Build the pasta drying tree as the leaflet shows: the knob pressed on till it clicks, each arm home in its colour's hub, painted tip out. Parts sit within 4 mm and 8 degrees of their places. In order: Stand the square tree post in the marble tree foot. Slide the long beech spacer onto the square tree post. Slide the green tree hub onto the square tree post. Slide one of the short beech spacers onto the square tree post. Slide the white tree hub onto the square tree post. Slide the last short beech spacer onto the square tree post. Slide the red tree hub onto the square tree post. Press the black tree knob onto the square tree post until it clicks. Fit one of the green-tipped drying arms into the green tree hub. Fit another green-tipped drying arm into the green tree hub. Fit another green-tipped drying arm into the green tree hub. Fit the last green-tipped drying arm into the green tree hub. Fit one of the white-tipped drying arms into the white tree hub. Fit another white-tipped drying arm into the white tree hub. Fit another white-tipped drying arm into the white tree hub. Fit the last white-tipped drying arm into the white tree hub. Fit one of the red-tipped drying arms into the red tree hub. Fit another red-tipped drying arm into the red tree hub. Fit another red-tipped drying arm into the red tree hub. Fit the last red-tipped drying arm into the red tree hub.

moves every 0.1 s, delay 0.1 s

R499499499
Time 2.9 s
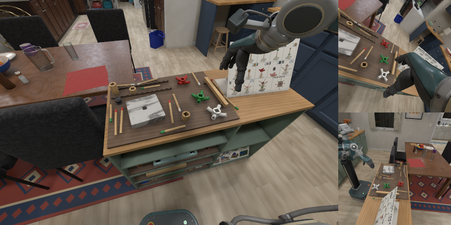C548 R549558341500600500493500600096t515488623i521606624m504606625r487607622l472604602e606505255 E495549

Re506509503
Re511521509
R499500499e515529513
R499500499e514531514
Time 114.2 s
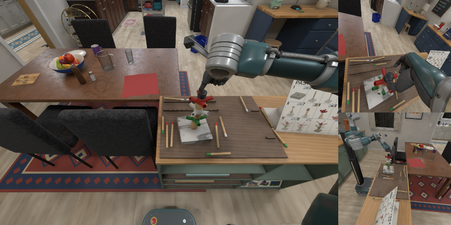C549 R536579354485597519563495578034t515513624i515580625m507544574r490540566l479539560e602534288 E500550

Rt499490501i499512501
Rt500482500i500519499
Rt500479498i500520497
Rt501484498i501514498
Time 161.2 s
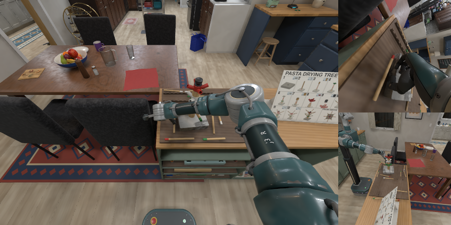C549 R509654369544590498506499600012t517528607i518566608m506544574r490540566l479539560e555568316 E500550

hold
hold
R500507500
R502514500
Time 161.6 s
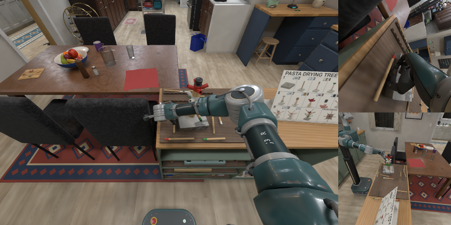C549 R510654369543590498506499600012t517528607i518566608m506544574r490540566l479539560e555569316 E500550

R502516500
R499512500
R491506499e490504500
R483503498500499500500e485503501
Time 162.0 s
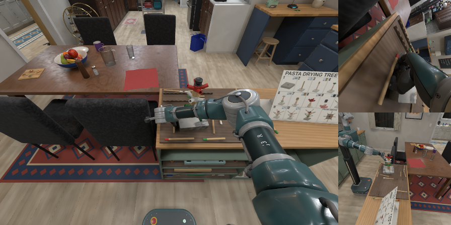C549 R510659370543590499506499600012t517528606i518566607m506544574r490540566l479539560e554572316 E500550

R479503498e482505501
R480501498e483504501
R487494499e488498502
R494487499
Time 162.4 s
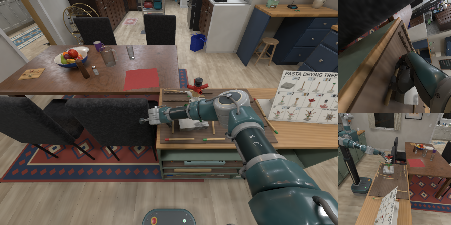C549 R503660370543590499505499600012t517528607i518566608m506544574r490540566l479539560e548574316 E500550

R501482499
R504481499
R503487500
R500494499
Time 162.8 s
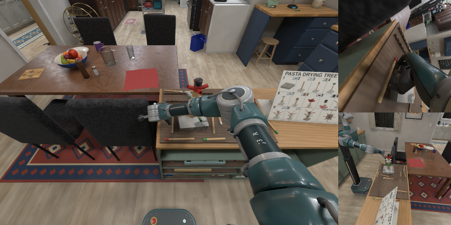C549 R503654370543590499505499600012t517528607i518566608m506544574r490540566l479539560e549570317 E500550

hold
hold
hold
R507502499
R513504499
